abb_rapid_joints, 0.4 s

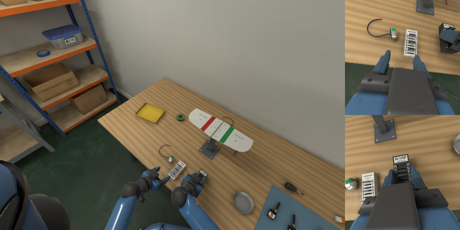R joints -50 -10 102 -46 -85 84, 400 -79 63, 61 -38 -69, -53 -85 0, 45. L joints -3 -29 114 34 -44 -46, 393 113 67, 64 -42 -64, -54 -84 0, 64. Torso joints 748. Base. Camera 108 13 872, 66 11 -75, 16 -99 0
T_ROB_R: MoveAbsJ [-50.5,-10.5,101.7,-45.9,-85.5,83.7], vmax, fine, tool0;
T_ROB_R: g_MoveTo 45.2;
T_ROB_L: MoveAbsJ [-3.1,-28.9,113.6,33.5,-43.9,-45.7], vmax, fine, tool0;
T_ROB_L: g_MoveTo 64.0;
Set_torso [747.7];
Set_base [0.0,0.0,0.0];

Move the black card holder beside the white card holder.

T_ROB_R: MoveAbsJ [-51.8,-7.5,93.1,-46.1,-81.9,88.6], vmax, fine, tool0;
T_ROB_R: g_MoveTo 35.6;
T_ROB_L: MoveAbsJ [-3.1,-28.9,113.6,33.6,-43.9,-45.8], vmax, fine, tool0;
